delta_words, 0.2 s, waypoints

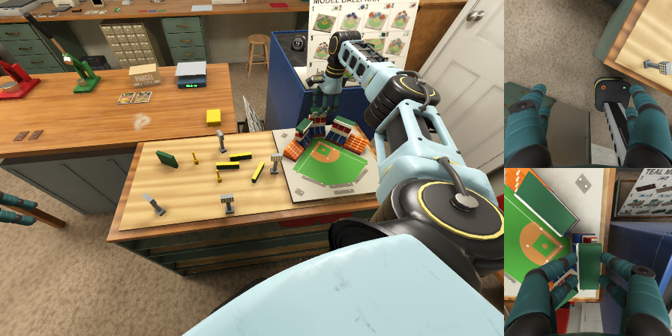R 272 441 624, 0 100 -1, -16 1 99, 29, tips 19 -21 130, 19 24 131, -19 23 131, -19 -22 131. L -479 332 112, 0 100 0, 85 0 53, 112, tips 19 66 131, 19 -66 131, -19 -66 131, -19 66 131. Base. Head -32 53. Camera 579, 0 80 60, 100 0 0

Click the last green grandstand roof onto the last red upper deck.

R right 0 tipaway 0 close 15t500511496i500483495m500483494r500517494 L right 0 B500500500 E500500
